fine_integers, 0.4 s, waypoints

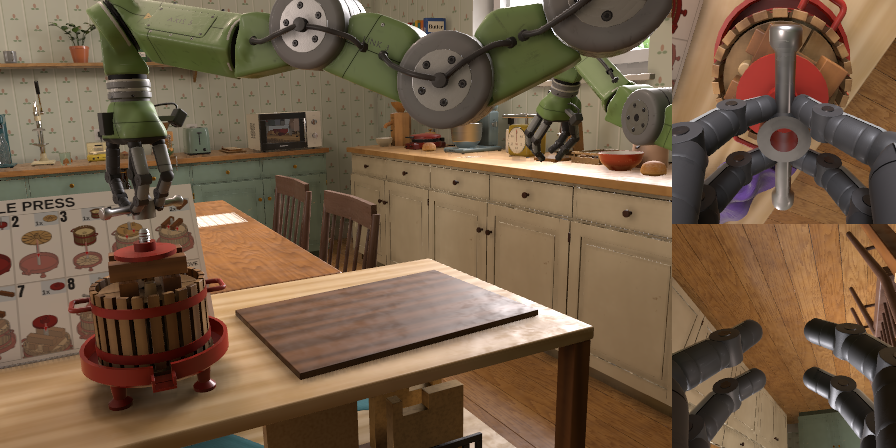R 548 -466 281, 36 -21 -91, 50 86 0, 26, tips 19 -21 146, 18 21 146, -18 21 147, -18 -21 146. L 627 483 281, -1 0 -100, -98 -19 1, 7, tips 20 11 145, 18 -12 145, -18 -11 146, -18 11 145. Base. Camera -209 774 413, 77 -60 -21, -62 -78 -4
54818,-46578,28116,7091,26302,-1494,2583,1868,-2091,14637,1842,2092,14645,-1842,2089,14660,-1842,-2100,14648,62689,48256,28111,24218,-19939,-106,683,1962,1081,14503,1842,-1202,14539,-1842,-1064,14551,-1842,1114,14529,0,0,0

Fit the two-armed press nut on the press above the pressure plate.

54815,-46609,28095,7095,26309,-1494,2610,1869,-2066,14706,1842,2156,14714,-1842,2072,14657,-1842,-2109,14643,62809,48766,27702,24612,-19553,-53,0,1779,-1361,13052,1942,2598,12039,-1742,2436,12251,-1742,-2488,12228,-2,3,-3
